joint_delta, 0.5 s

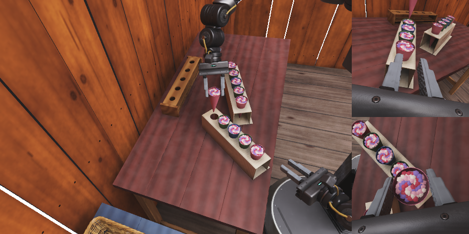R joints 68 71 -85 105 -50 15 -133, 465 -353 235, 15 58 -80, 97 -23 1, 50. L joints 47 32 -126 114 40 -9 -145, 332 -16 170, 33 -92 -21, -94 -33 -2, 24. Torso joints 876. Base. Camera 684 295 899, -5 -66 -75, -97 22 -12

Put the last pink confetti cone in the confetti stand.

R450474485452546491461498 L500500500499500501501500 B500500500
